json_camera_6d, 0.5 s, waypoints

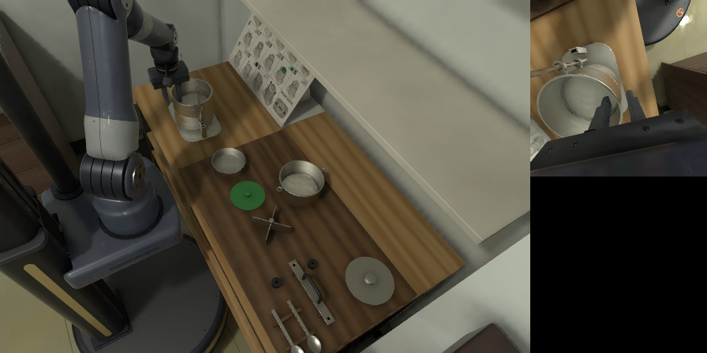R -295 -249 1152, -7 59 81, -88 34 -32, 30. Base. Camera 907, 7 -59 -80
{"arm": {"position": [-0.295, -0.249, 1.152], "rotation": [0.461, 0.736, -0.495, -0.885, 0.338, -0.322], "gripper": 0.030}, "base": [0.000, 0.000, 0.000]}

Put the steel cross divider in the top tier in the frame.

{"arm": {"position": [-0.284, -0.271, 1.105], "rotation": [0.460, 0.736, -0.497, -0.885, 0.338, -0.319], "gripper": 0.030}, "base": [0.000, 0.000, -0.001]}
